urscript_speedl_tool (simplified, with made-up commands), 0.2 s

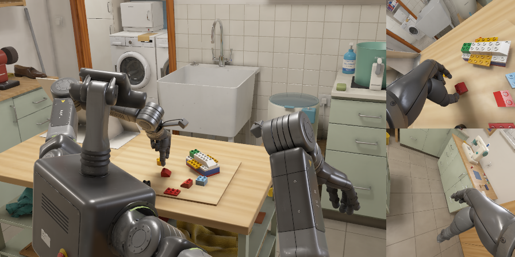R 234 455 688, 0 100 0, 87 0 49, 96, tips 15 -12 123, 21 106 124, 4 106 125, -13 107 122, -28 104 102. L -114 615 1287, 0 100 0, -15 0 -99, 27, tips 15 -18 124, 15 -76 126, 6 -43 74, -10 -40 66, -22 -39 59. Base. Camera 687, -1 36 93, 100 3 0

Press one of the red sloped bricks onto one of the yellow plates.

right: speedl(in_tool([0.000, 0.000, 0.000, 0.00, 0.00, 0.00]), a=5)
right: rq_move(0)
right: set_thumb([0.000, 0.000, 0.000])
right: set_index([0.000, 0.000, 0.000])
right: set_middle([0.000, 0.000, 0.000])
right: set_ring([0.000, 0.000, 0.000])
right: set_little([0.000, 0.000, 0.000])
left: speedl(in_tool([-0.005, 0.000, -0.027, 0.00, 0.00, 0.00]), a=5)
left: rq_move(186)
left: set_thumb([0.000, -0.006, 0.000])
left: set_index([0.000, 0.006, 0.000])
left: set_middle([0.000, 0.000, 0.000])
left: set_ring([0.000, 0.000, 0.000])
left: set_little([0.000, 0.000, 0.000])
set_base([0.000, 0.000, 0.00])
